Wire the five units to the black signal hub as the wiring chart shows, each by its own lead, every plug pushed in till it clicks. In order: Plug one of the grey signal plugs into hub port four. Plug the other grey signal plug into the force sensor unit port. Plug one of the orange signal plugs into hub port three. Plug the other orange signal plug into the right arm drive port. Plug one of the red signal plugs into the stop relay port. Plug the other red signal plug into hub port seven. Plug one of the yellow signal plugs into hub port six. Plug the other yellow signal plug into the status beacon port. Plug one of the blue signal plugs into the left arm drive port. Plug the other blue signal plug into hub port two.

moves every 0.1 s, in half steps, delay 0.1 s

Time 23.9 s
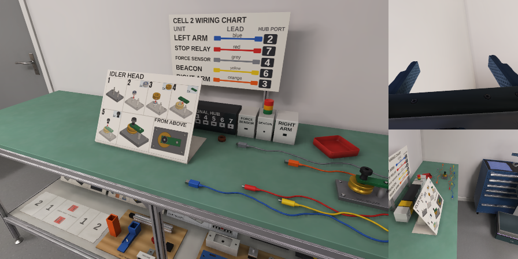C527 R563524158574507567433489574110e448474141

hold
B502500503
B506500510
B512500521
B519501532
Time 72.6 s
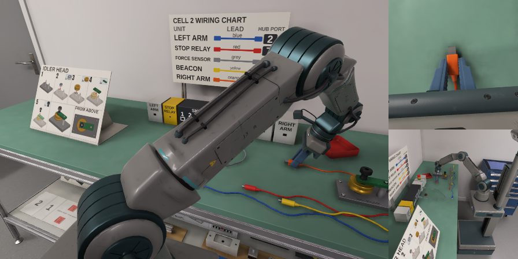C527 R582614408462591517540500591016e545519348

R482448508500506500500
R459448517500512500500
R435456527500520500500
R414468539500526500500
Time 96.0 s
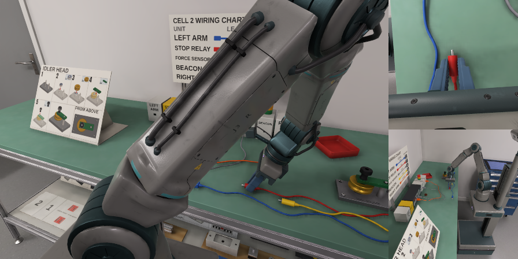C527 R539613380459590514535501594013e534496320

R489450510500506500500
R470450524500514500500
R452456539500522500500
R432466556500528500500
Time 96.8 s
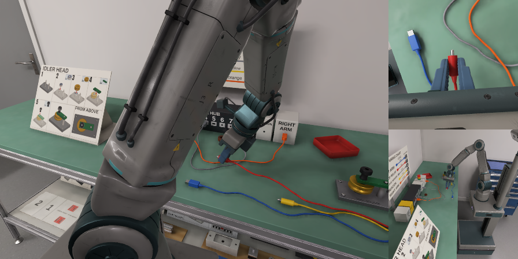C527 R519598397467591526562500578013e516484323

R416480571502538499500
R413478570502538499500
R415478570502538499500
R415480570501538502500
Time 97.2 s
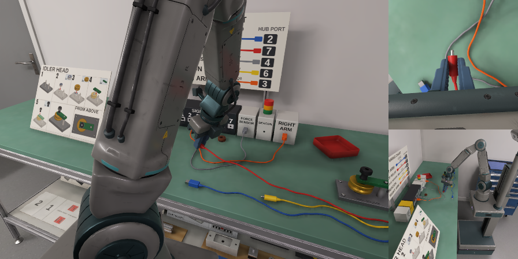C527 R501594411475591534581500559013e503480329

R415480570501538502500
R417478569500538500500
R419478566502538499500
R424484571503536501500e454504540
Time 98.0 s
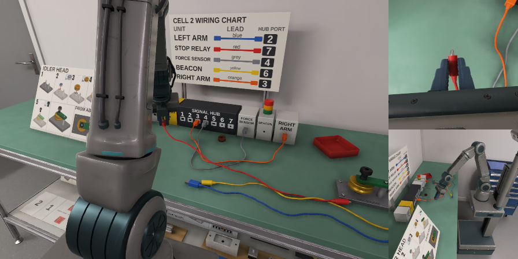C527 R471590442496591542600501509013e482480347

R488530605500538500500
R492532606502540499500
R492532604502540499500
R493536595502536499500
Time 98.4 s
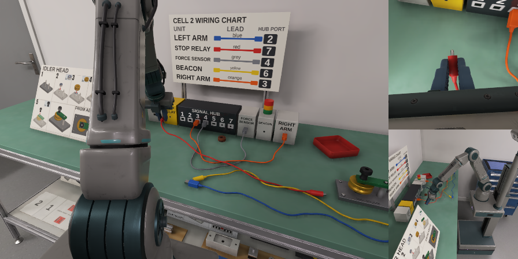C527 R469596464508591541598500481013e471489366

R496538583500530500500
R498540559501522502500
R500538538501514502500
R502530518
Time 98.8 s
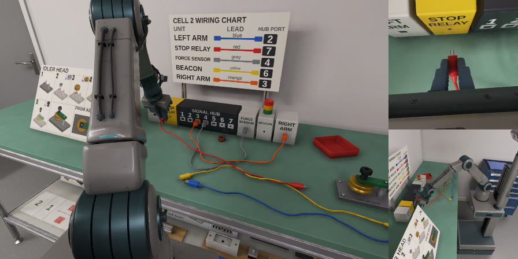C527 R467604479515591539593500463013e463502380

R500520506
R503510501
R502504499
hold
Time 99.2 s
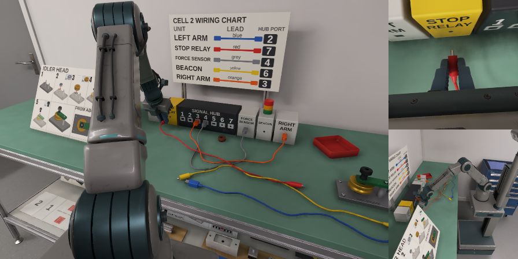C527 R468608481516591539592500462013e462506384

hold
hold
R501500504502502499500
R502500508
R504500511
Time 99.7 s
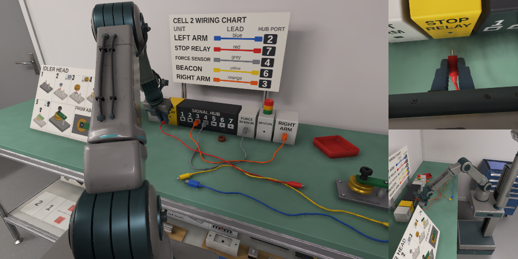C527 R468608481516590540592500461013e462506384

R506500511
R505500509
R505498509502500499500
R503498510
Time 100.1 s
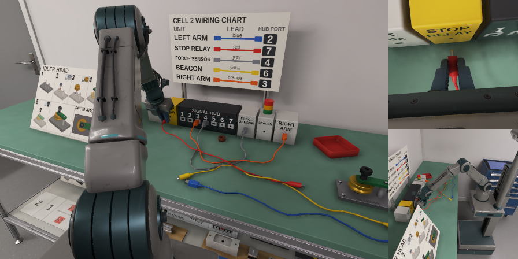C527 R469608483516590540592500461013e462507385

R503498510
R503500510
R505500509
R505500509
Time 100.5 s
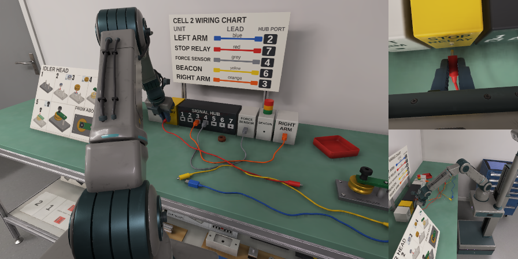C527 R469608485517590540592500461013e462509386

R505500509
R504500511
R504500511501500497500
R506500511
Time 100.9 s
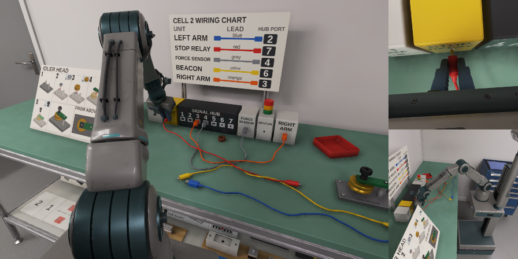C527 R470608487517590540592500461013e463510387

R506500513502500499500
R507500515
R506500517504500499500
R507500521
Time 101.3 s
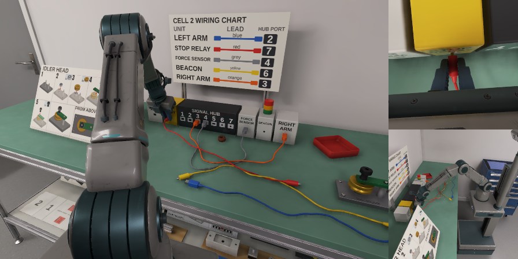C527 R471608488517590540592500461013e463511388

R507500521
R505500515504498501500
hold
hold
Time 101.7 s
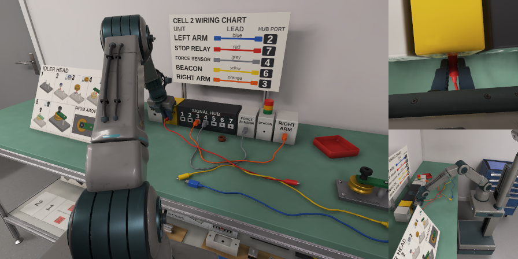C527 R471608489517590540592500461013e463512389

R503500510
R501500504
R500500500504500499500
R499500496
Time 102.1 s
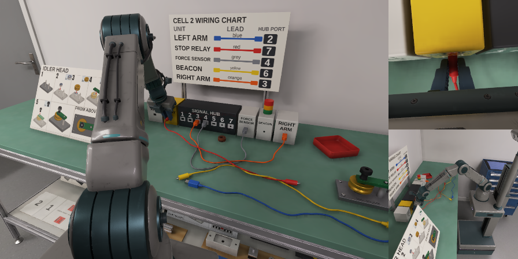C527 R471608489517589541592500461013e463512388

R499500496
hold
hold
R499500496500500500516
hold
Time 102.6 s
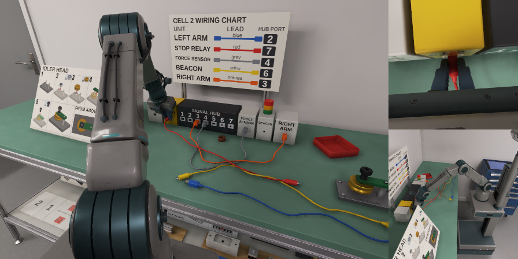C527 R471608489518589542592500461013e463511388

hold
R500500500
R499496498
R498490494
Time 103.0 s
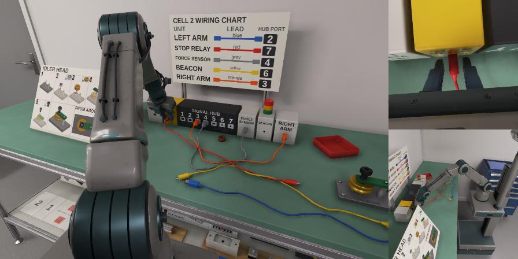C527 R471608489518589542592500461029e462511388

R500482487500502500500
R505474477500506500500
R519468462500512500500
R537472446500518500500
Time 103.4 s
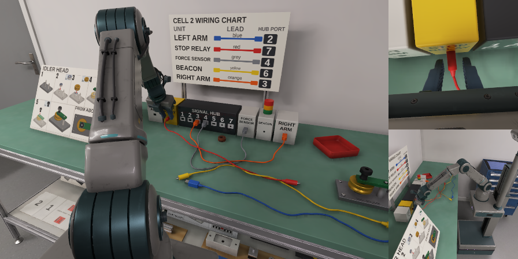C527 R471604486518589542592500460029e462508385

R556478433500526500500
R570486425498534501500
R577490420498538501500
R583492418498538501500
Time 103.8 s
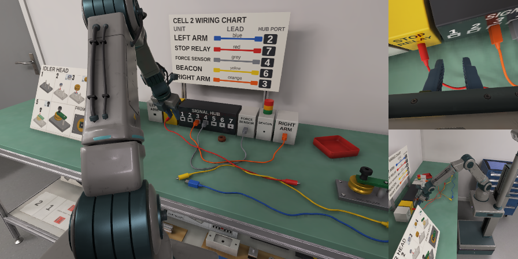C527 R481600473525589538583500444029e461499377

R583492418500538500500
R583494418498538501500
R583498418499538503500
R583500420497538503500
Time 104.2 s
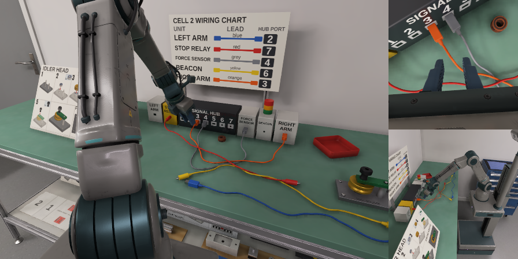C527 R498598456534589530565500424029e462493370

R584500422497538503500
R584502422497538503500e526486483
R583502420499538503500e526488483
R583504418498536501500e523490486
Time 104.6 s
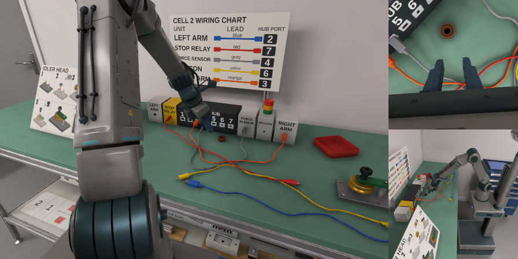C527 R515598440539590518542500409029e466489366

R579504420498536501500
R582504421501536502500
R582506421501536502500
R581506419498536501500
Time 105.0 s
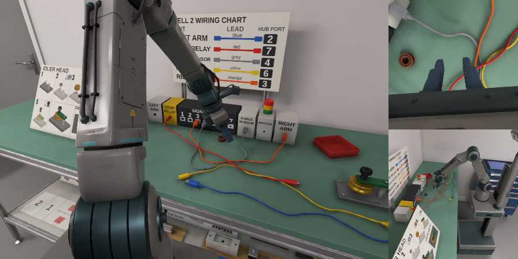C527 R532599424541591508518500402029e471488363

R579504420498536501500
R579504420500536500500
R581502419500538500500
R582502421500538500500
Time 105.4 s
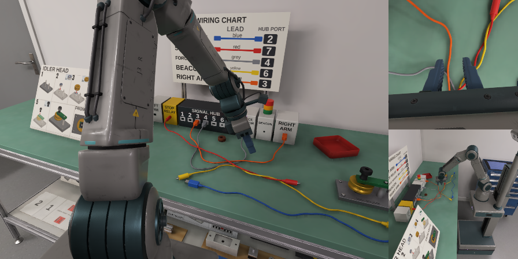C527 R549600407541591497492500400029e477488363

R576502425500536500500
R570502431500532500500
R554500445500526500500
R538500462500518500500
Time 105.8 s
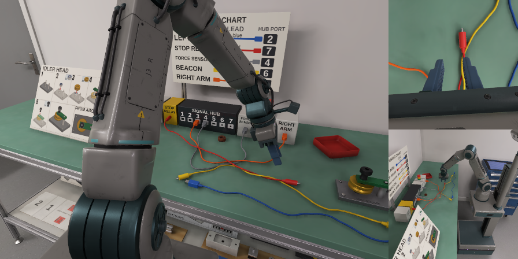C527 R564601391538591486467500406029e485489364

R522500478500510500500
hold
hold
hold
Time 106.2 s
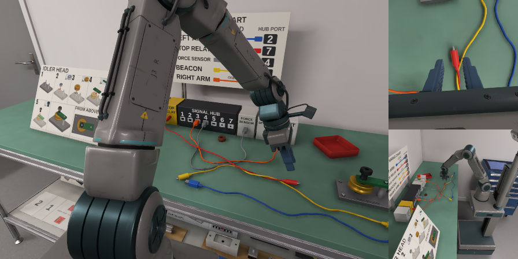C527 R570601386537591483458500409029e488490364

hold
R501510497500496500500
R505520496499492498500
R508536493497490499500
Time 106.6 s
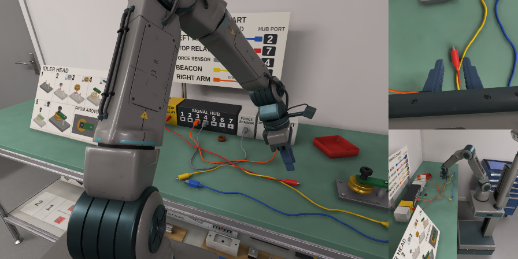C527 R570601386537591484459500409029e488490364

R510546492498488501500
R508548493500490500500
R505540496
R500528500500498500500
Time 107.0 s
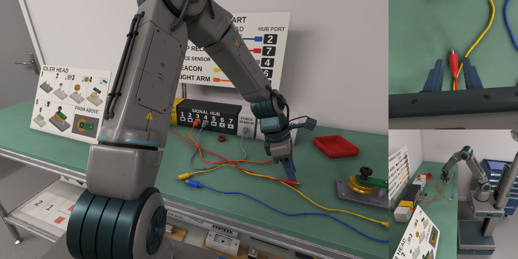C527 R572610384538591486466499406029e492493368

R500518500
hold
hold
hold
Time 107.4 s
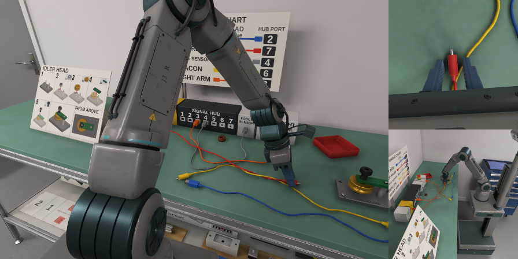C527 R572614384539591486467499406029e493495370

R500500500500500500471
hold
hold
hold
